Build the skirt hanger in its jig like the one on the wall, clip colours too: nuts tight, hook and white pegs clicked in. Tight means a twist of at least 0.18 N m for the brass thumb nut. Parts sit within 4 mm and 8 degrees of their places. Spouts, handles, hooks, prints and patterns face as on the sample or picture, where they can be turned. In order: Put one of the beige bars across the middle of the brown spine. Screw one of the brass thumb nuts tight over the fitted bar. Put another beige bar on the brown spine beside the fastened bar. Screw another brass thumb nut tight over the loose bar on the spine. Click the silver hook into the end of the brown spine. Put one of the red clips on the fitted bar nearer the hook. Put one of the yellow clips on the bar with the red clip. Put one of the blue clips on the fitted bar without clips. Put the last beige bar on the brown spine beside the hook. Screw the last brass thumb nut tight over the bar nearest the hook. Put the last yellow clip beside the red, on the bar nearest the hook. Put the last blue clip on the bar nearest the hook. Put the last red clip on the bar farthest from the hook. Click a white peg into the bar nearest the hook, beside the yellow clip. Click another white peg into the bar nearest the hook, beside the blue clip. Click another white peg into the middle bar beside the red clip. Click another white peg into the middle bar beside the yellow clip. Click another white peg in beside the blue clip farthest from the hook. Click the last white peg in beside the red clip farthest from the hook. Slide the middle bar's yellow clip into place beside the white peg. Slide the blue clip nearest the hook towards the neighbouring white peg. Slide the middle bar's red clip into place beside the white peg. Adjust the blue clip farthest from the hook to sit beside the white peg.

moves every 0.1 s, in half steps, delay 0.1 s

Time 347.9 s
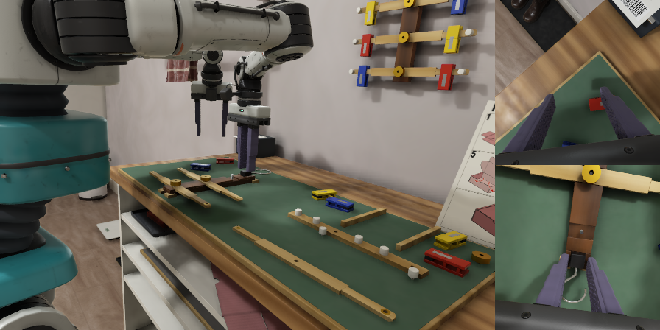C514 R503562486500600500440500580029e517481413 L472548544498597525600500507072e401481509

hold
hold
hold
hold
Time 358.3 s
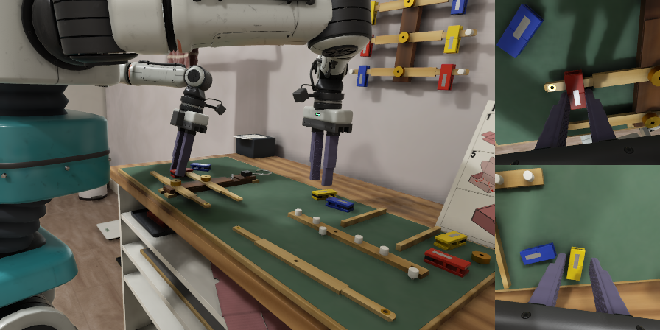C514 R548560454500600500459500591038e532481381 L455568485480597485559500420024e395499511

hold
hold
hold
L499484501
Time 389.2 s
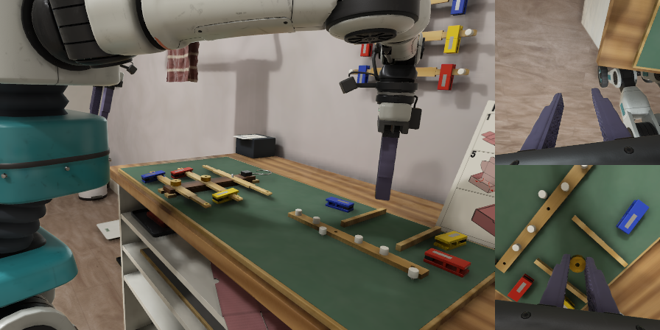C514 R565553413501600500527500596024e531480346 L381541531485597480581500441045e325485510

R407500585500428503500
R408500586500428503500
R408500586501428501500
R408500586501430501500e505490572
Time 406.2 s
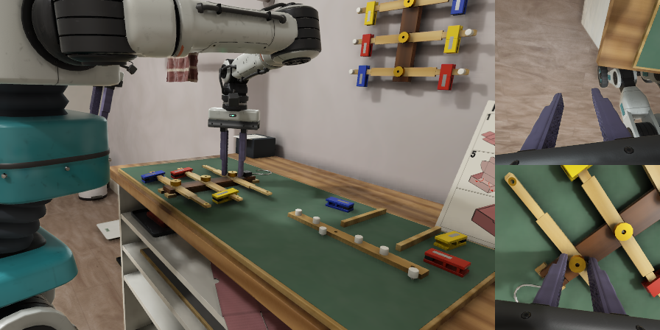C514 R494565478500600500400500507033e520483409 L381541531485597480581500441045e325485510

R500500500500480500500
hold
hold
R500502500500502500467
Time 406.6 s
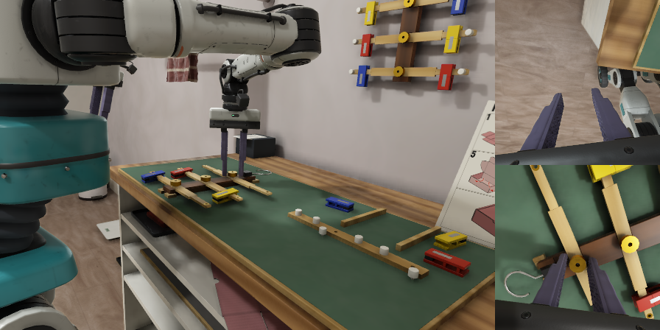C514 R494565478500600500401500490033e520484409 L381541531485597480581500441045e325485510

hold
R500500500
hold
R500500500500506500500
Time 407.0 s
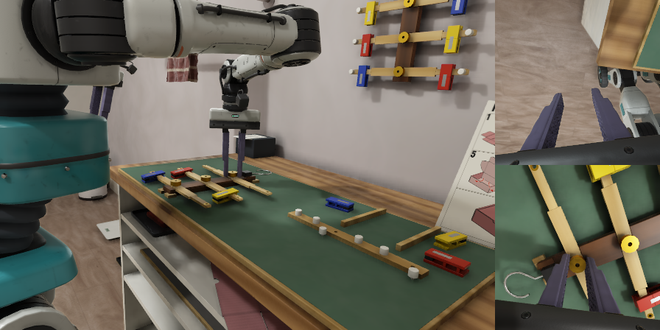C514 R494565478500600500400500490025e520484409 L381541531485597480581500441045e325485510

R500500500500540500500
R500500500500578500500e499490501
R500500500500600500500
R500500500500606500500
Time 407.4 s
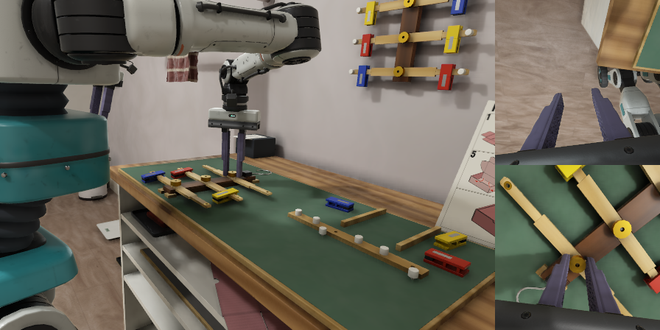C514 R494565478500600500405500530025e520483409 L381541531485597480581500441045e325485510

R500500500500608500500
R500500500500610500500
R500500500500610500500
R500500500500610500500e497490503
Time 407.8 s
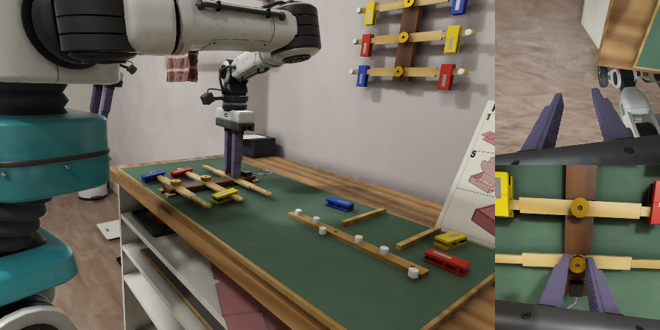C514 R494565478500600500458500591025e520482409 L381541531485597480581500441045e325485510

R501500499500610500500
R501500499500610500500
R501500499500610500500
R501500499500610500500
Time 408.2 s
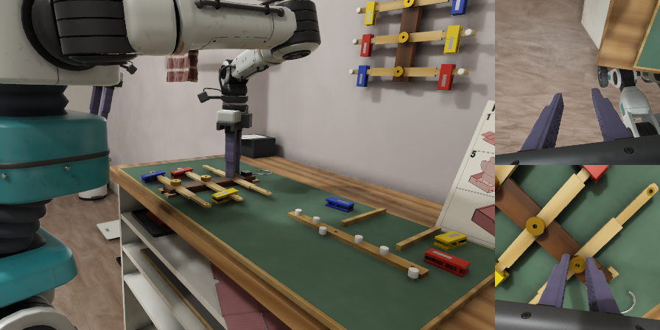C514 R494565478500600500530500595025e520481410 L381541531485597480581500441045e325485510

R501500499500610500500e497488503
R501500499500608500500
R501500499500608500500
R501500499500610500500
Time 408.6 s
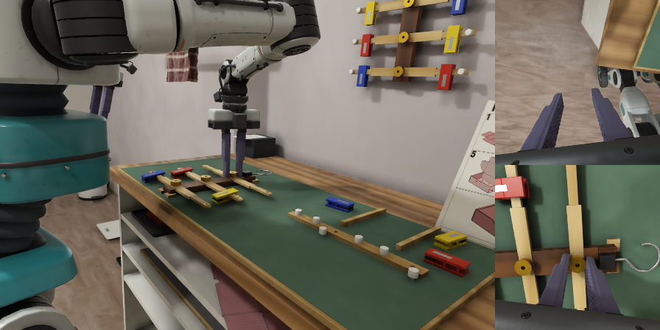C514 R494565478500600500595500532025e519479410 L381541531485597480581500441045e325485510

R501500499500610500500
R500500500500610500500
R500500500500610500500e496488504
R500500500500610500500
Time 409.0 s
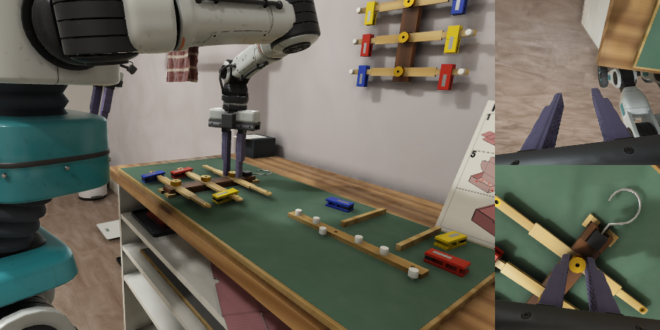C514 R494565478500600500587500451025e519478410 L381541531485597480581500441045e325485510

R500500500500610500500
R500500500500608500500
R500498500500608500500
R500500500500610500500e496484501
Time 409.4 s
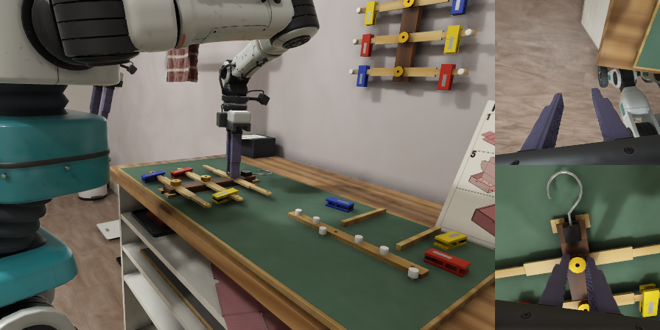C514 R494565478500600500523500403025e518476411 L381541531485597480581500441045e325485510

R500500500500610500500
R500500500500608500500
R500498500500604500500
R500498500500592500500
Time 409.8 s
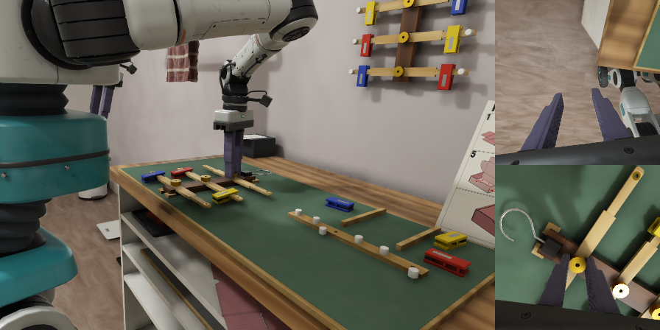C514 R494565478500600500443500418025e517473411 L381541531485597480581500441045e325485510

R500498500500556500500
R500498500500520500500
hold
hold
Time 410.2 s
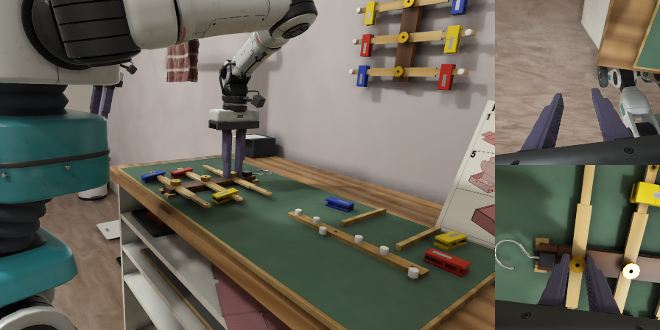C514 R494565478500600500418500442025e517472411 L381541531485597480581500441045e325485510

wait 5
R500496500500500500510
R500496500500500500508
hold
hold
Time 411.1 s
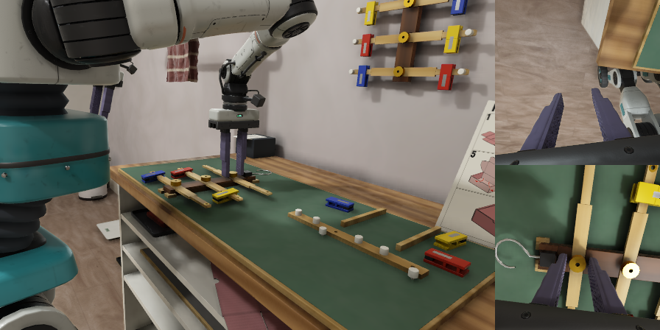C514 R494564478500600500419500442034e517471411 L381541531485597480581500441045e325485510

R500502500500482500500
R499502499500448500500
R499500499500418500500
R500500500500400500500
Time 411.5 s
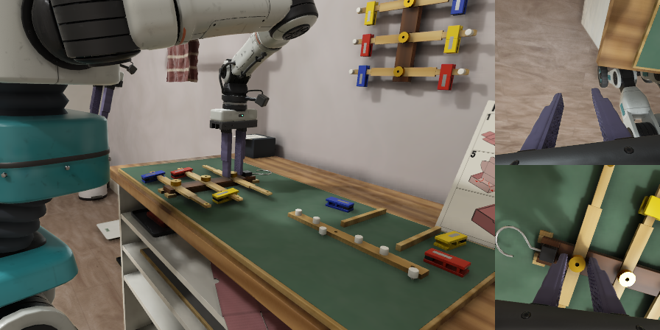C514 R494565478500600500437500422033e517472411 L381541531485597480581500441045e325485510

R501502499500394500500
R500500500500392500500e501504499
R500500500500390500500
R500500500500390500500
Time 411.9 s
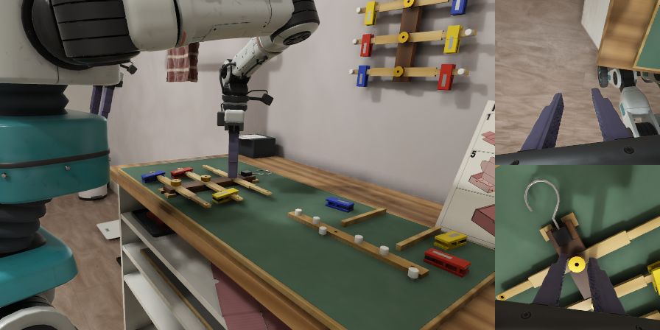C514 R494565478500600500513500401033e518474411 L381541531485597480581500441045e325485510

R500502500500390500500
R500500500500390500500
R500500500500392500500
R500500500500392500500
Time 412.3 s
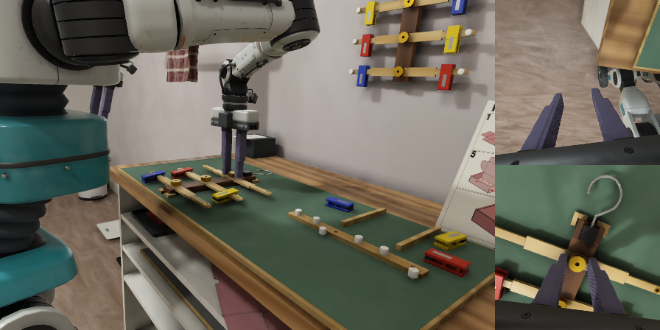C514 R494565478500600500582500443033e519477410 L381541531485597480581500441045e325485510

R500500500500390500500
R500500500500390500500e501504499
R500500500500390500500
R500500500500390500500
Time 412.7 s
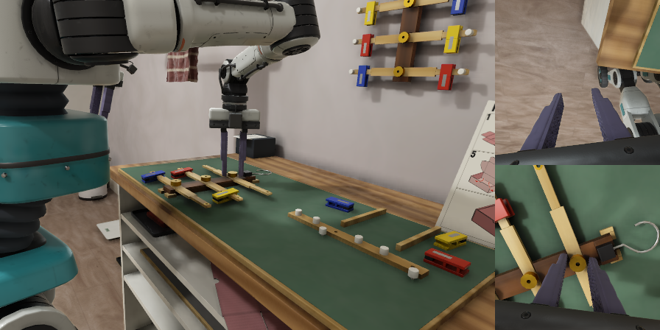C514 R494565478500600500597500523033e519479410 L381541531485597480581500441045e325485510

R500500500500392500500
R500500500500392500500
R500500500500390500500
R500500500500390500500e500498500
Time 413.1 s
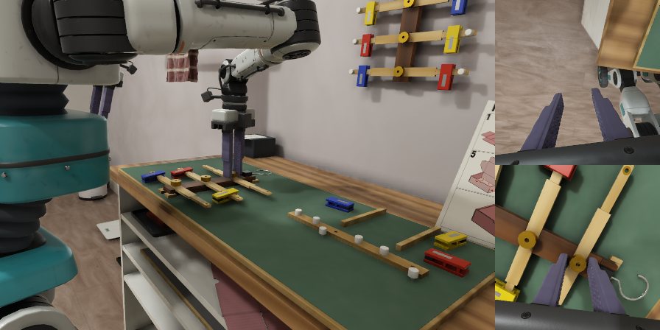C514 R494565478501600500548500588033e520481410 L381541531485597480581500441045e325485510

R500500500500390500500
R500500500500390500500
R500500500499392501500
R500500500500392500500
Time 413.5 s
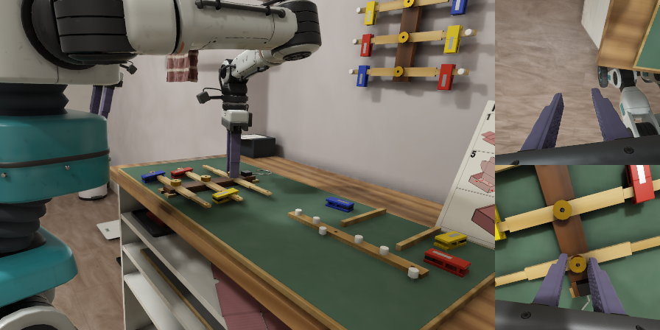C514 R494565478500600501467500594033e520481409 L381541531485597480581500441045e325485510

R500500500500396500500
R500500500500408500500
R500500500500434500500
R501502499500470500500
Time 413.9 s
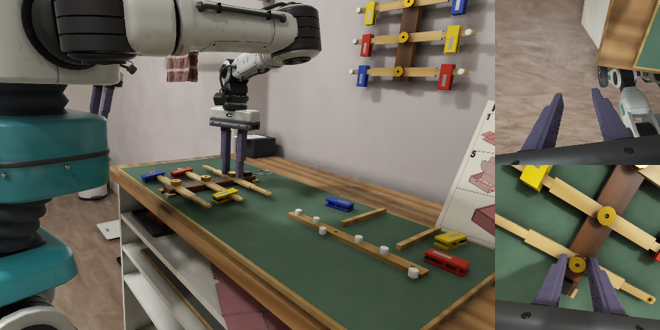C514 R494565478500600500412499548033e520483409 L381541531485597480581500441045e325485510

hold
R500500500
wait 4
R500502500
hold
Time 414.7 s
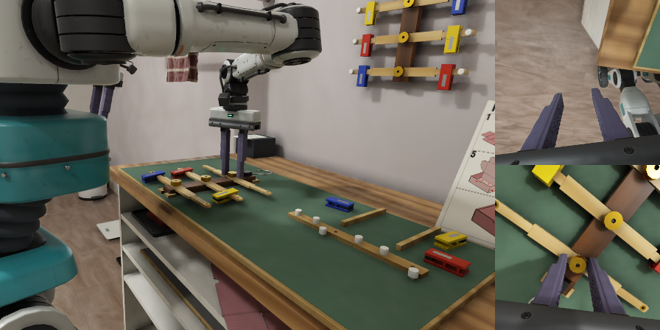C514 R494565478500600500409499542033e520483409 L381541531485597480581500441045e325485510

hold
hold
R500500500500498500467
hold
hold
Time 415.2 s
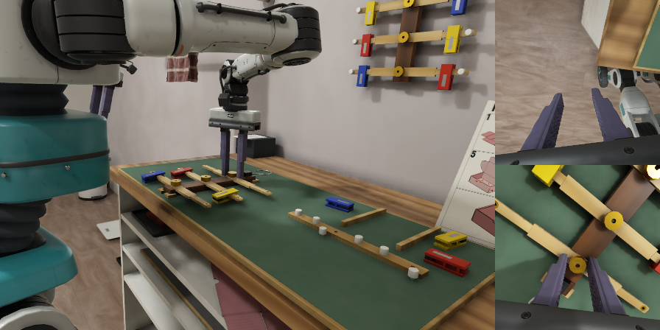C514 R494565478500600500409499541033e520483409 L381541531485597480581500441045e325485510

hold
hold
hold
R500500500500518500500
R500500500500550500500
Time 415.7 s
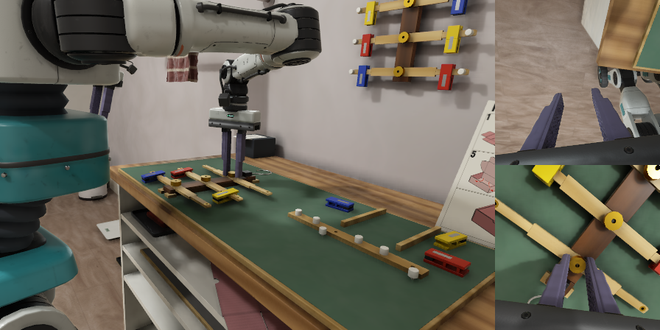C514 R494565478500600500409499541025e520483409 L381541531485597480581500441045e325485510

R500500500499578499500e497490503
R500500500499596499500
R500500500500606500500
R500500500500610500500
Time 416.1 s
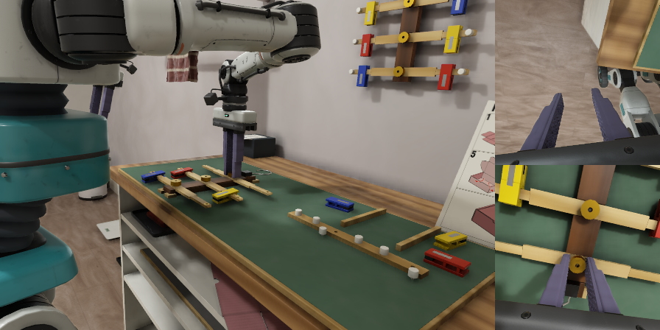C514 R493565478500600500443500582025e520482409 L381541531485597480581500441045e325485510

R501500499500610500500
R501500499500610500500e499492501
R501500499500610500500
R500500500500608500500
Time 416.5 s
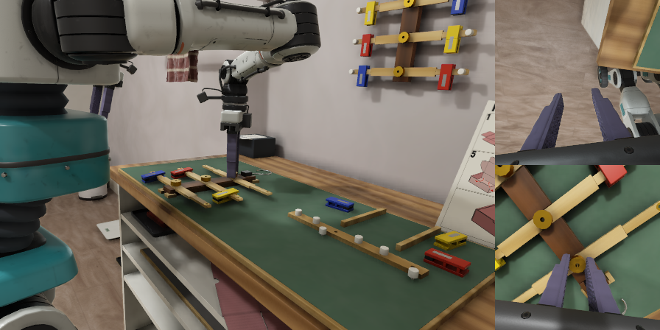C514 R494565478500600500523500597024e520481410 L381541531485597480581500441045e325485510

R500500497500608500500
R500500497500610500500e497488503
R500500497500610500500
R499500499500610500500
